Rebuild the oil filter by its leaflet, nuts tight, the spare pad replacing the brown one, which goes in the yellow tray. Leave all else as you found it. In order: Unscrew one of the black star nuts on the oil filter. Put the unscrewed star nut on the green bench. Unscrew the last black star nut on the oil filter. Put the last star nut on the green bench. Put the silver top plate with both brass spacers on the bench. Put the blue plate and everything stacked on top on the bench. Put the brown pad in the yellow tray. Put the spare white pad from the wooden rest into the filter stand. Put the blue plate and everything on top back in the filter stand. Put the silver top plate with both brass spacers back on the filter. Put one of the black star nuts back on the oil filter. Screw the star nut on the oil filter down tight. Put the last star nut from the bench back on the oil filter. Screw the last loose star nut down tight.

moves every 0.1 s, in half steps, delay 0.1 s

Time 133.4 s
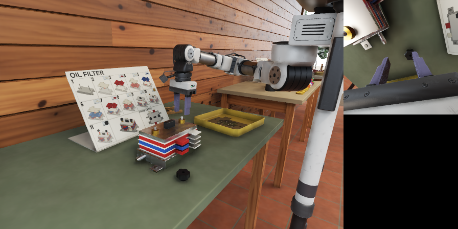C517 R514563465500600500431500572050e580517522

R515554544500456500500e545524504
R506532523502478501500e522512502
hold
hold
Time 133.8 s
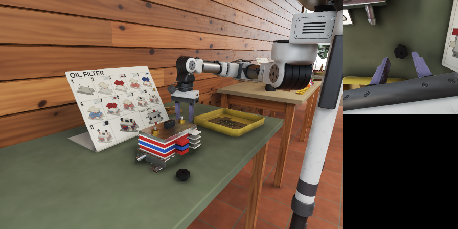C517 R517573473500600500414500550050e591524524

hold
R500520500
R499542502
R498550501
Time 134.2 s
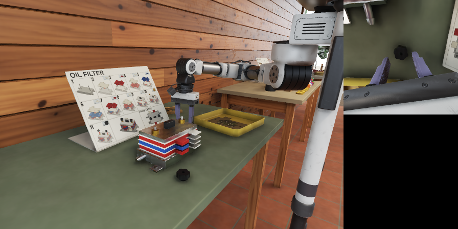C517 R517576473500600500414500550050e591525524

R498546499
R500530500
R500514500
hold
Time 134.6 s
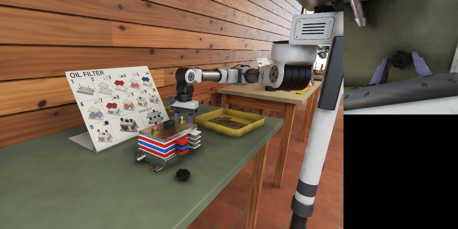C517 R517584474500600500414500551050e591530524

R500500500
R500498500500500500475
hold
R500500500
hold
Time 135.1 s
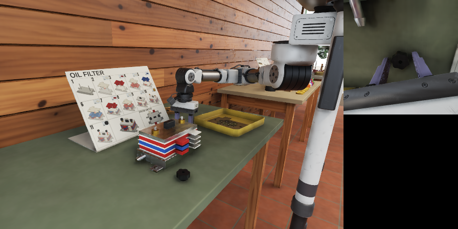C517 R517584474500600500414500551050e591530524

hold
hold
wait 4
R500498500
R500488500
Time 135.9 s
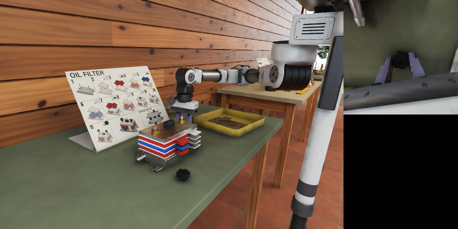C517 R517584474500600500414500551036e591530524

R500474500
R500462500
R501456498e497470503
R500470500e496478501
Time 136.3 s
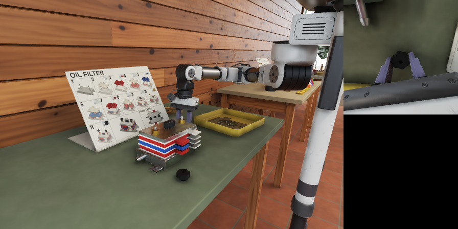C517 R517579474500600500414500551036e591528524

hold
hold
hold
hold
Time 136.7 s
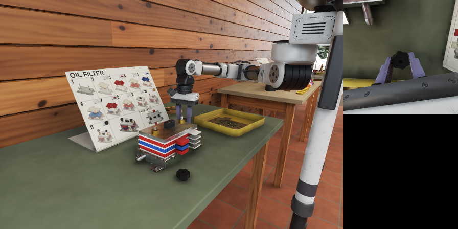C517 R517575474500600500414500551036e591525524

hold
R500494494500464500500
R499484487500424500500
R497468474500404500500e478478498
R494454461500396500500e466468497
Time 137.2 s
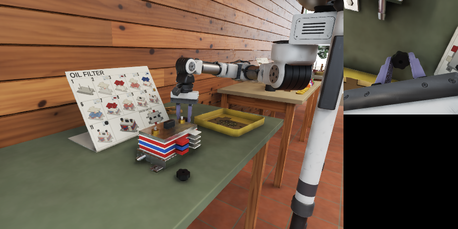C517 R517573472500600500401500516035e590525524

R494440448500392500500
R492430440500390500500
R492426431500388500500e439430481
R492428427500388500500e440418477
